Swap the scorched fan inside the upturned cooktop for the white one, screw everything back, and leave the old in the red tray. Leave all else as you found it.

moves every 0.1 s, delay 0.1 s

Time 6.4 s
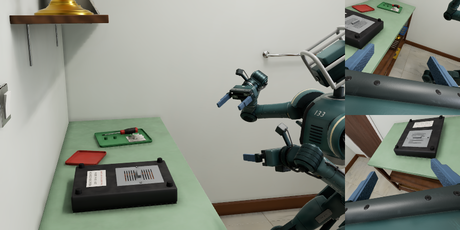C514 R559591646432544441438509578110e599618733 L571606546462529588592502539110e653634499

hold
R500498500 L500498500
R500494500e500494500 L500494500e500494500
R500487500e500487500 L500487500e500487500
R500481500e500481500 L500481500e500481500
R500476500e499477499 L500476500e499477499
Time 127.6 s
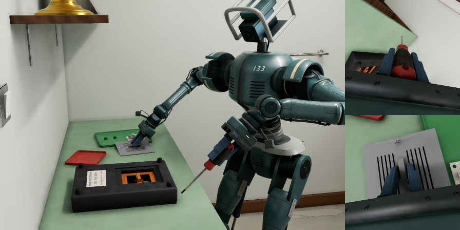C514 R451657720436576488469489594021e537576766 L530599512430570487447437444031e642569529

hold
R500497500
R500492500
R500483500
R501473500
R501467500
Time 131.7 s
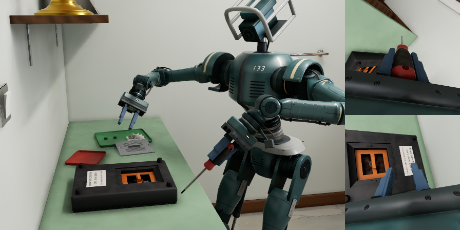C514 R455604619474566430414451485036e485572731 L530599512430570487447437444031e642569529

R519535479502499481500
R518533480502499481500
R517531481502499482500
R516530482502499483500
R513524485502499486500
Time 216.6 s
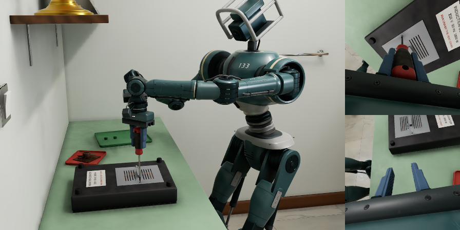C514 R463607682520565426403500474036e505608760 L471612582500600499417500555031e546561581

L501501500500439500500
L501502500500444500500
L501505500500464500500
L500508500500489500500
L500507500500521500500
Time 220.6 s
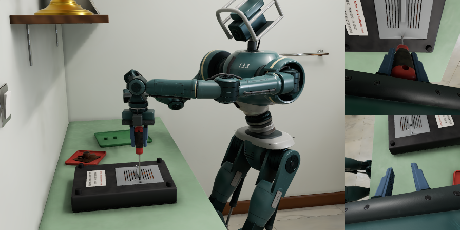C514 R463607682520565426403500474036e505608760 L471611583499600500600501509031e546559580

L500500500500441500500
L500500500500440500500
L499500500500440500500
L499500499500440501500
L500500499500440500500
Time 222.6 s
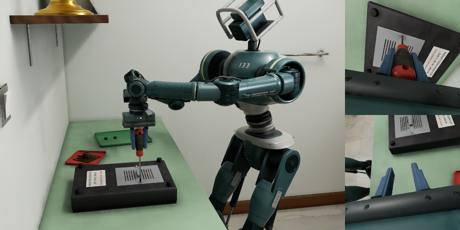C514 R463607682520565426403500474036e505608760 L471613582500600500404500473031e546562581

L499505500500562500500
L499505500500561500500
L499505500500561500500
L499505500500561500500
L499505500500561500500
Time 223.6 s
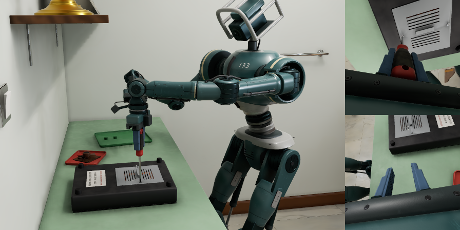C514 R463607682520565426403500474036e505608760 L471613582500600500538500592031e546561581

L499505501500561501500
L499505500500562500500
L499505500501562500500
L500505500501561500500
L500505500501561501500
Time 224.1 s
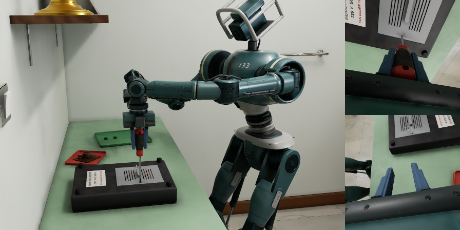C514 R463607682520565426403500474036e505608760 L471613582500600500599500510031e546560581

L500505500501561501500
L500505501500561500500
L499504501500558500500
L499500500500538500500
L499495500501512500500
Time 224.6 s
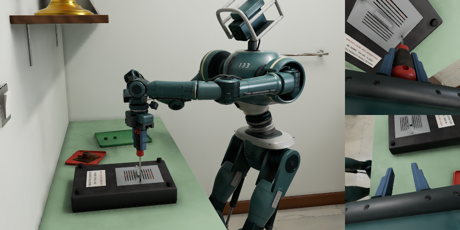C514 R463607682520565426403500474036e505608760 L472613582500600500566500425031e546560580

L500494501501480500500
L500495502501455501500
L500498501500443500500
L499499500500441500500
L499500500500440500500
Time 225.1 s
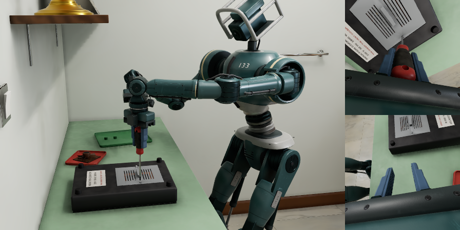C514 R463607682520565426403500474036e505608760 L472611583499600501585501447031e546560580

L499500500500441500500
L500500500501440500500
L499500500500441501500
L499500500500440500500
L500500500500439500500
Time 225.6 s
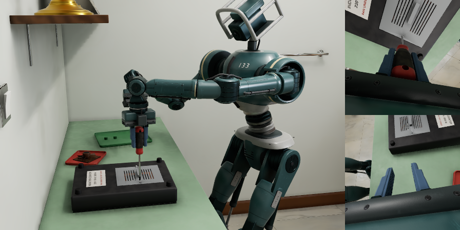C514 R463607682520565426403500474036e505608760 L471611583499600500587501549031e546560580

L500500500500440500500
L500500499500440500500
L500500499500439500500
L500500499500440501500
L500500499500440501500
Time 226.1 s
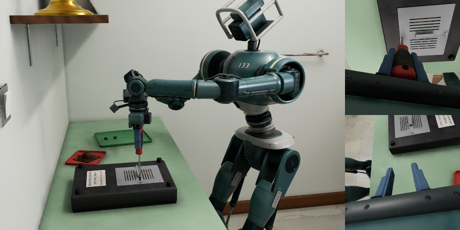C514 R463607682520565426403500474036e505608760 L471611582500600500499500600031e546560581

L500499499501440500500
L500499500501440500500
L500500500500441500500
L501500500500441500500
L501500500500441500500
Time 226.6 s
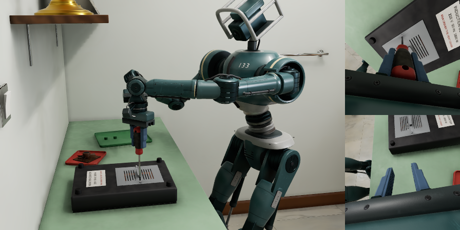C514 R463607682520565426403500474036e505608760 L471611582500600500411500546031e546560581

L501500500500440500500
L500500500501443500500
L500499500501464500500
L500499500500485500500
hold
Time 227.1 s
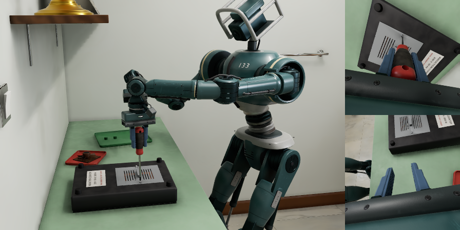C514 R463607682520565426403500474036e505608760 L471611582500600500410500455031e546560581

hold
L500502500
L500505500
L501507500
L500507499500504500500
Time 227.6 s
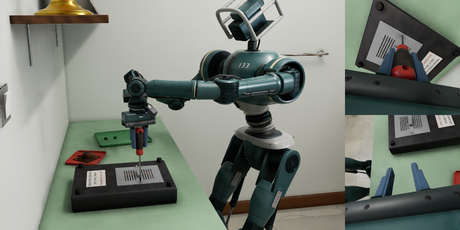C514 R463607682520565426403500474036e505608760 L471612582500600500411500454031e546560581

L500504499500523500500
L500505500500545500500
L499505500500558500500
L499505500500561500500
L499505500499560500500
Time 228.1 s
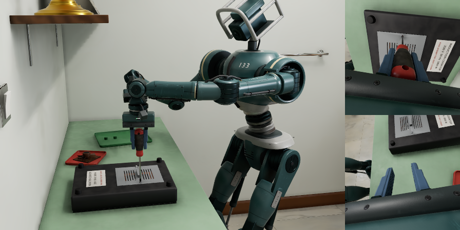C514 R463607682520565426403500474036e505608760 L471613582500600500400500504031e546561581

L499505500499560500500
L499505500500560500500
L499505500500560500500
L499505500500561501500
L499505500500561501500
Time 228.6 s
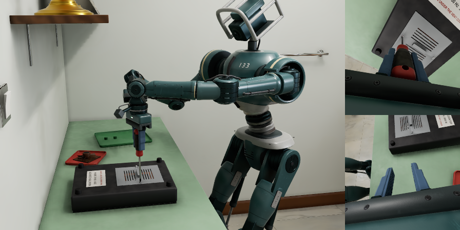C514 R463607682520565426403500474036e505608760 L471613582500600500455500589031e546560581

L499505500500560501500
L499505501500561500500
L499505501500561500500
L499505501500560501500
L500505500501561501500
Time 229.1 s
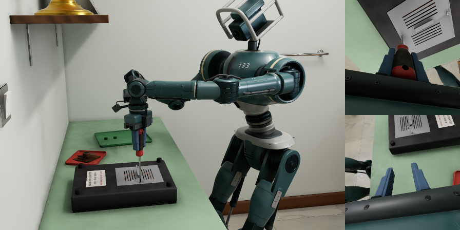C514 R463607682520565426403500474036e505608760 L471613583500600499557500582031e546560581

L500505500501562500500
L500505500501561500500
L500505501500560500500
L500505501501561500500
L500505500501561500500
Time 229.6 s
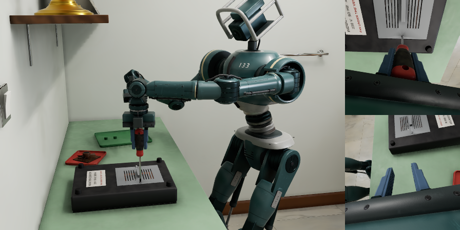C514 R463607682520565426403500474036e505608760 L472613582500600500600500500031e546560580

L500505500501561500500
L500504501500557500500
L500500501500537500500
L500495501501512500500
L500494501501480500500
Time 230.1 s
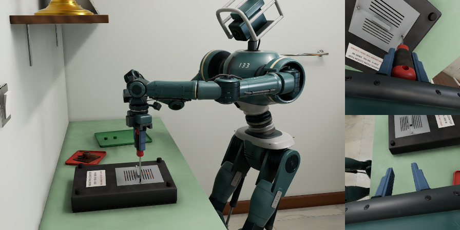C514 R463607682520565426403500474036e505608760 L472613582500600500549500413031e547560580

L499495501501455500500
L499499500500442500500
L499500500500441500500
L500500501500441500500
L500499501501440500500
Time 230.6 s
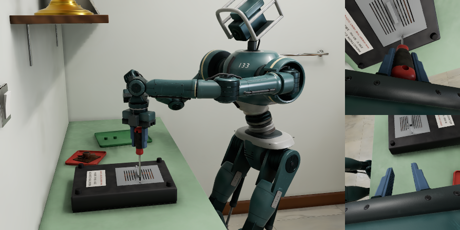C514 R463607682520565426403500474036e505608760 L471612582500600500594500467031e546559580

L499500500500440501500
L499500500500440500500
L500500500500441500500
L500500500501441500500
L499500499500439501500
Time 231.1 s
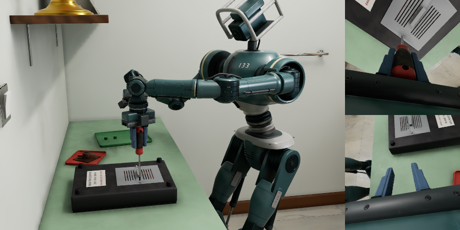C514 R463607682520565426403500474036e505608760 L471612583500600500575500566031e546559581

L499500499500439500500
L500499500500440500500
L500499499500440500500
L500500499500440500500
L500500499500440500500
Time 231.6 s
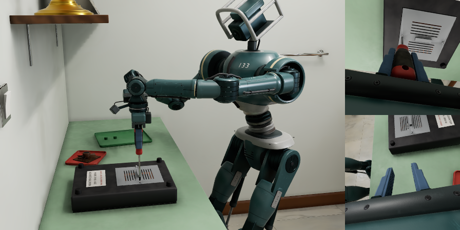C514 R463607682520565426403500474036e505608760 L471612582500600500488500599031e546559581

L501500499500441500500
L501500499500441500500
Re501500500 L501500500500440501500e501505499
L501500500500439501500
L501501500501439500500
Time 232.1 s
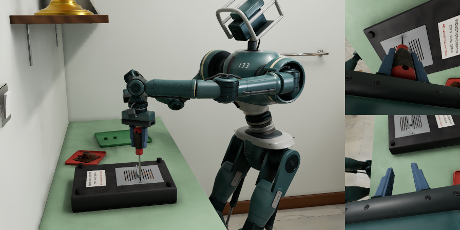C514 R463607682520565426403500474036e505608760 L471612582500600499404500527031e546560581

L500502500501445500500
L500506501500464500500
L500508500500485500500
hold
L500504500
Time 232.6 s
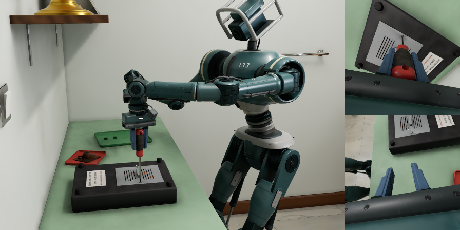C514 R463607682520565426403500474036e505608760 L471613582500600500411500454031e546562581

L500504500
hold
hold
hold
L500505500500505500500
L500505500500523500500
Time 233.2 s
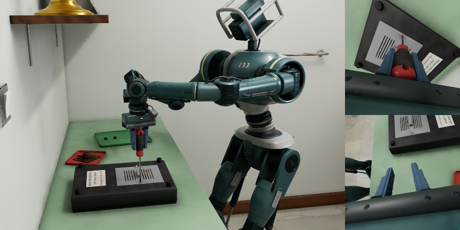C514 R463607682520565426403500474036e505608760 L471613582500600500412500453031e546562581

L499505499500543500500
L499505499500554499500
L499505500500557500500
L499505500499557500500
L499505500500558500500
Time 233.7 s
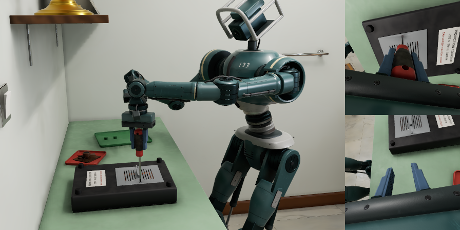C514 R463607682520565426403500474036e505608760 L471613582500600500402500520031e546561581

L499505500500557500500
L499505500500557500500
L499505500500557500500
L499505500500557501500
L499505500500557501500
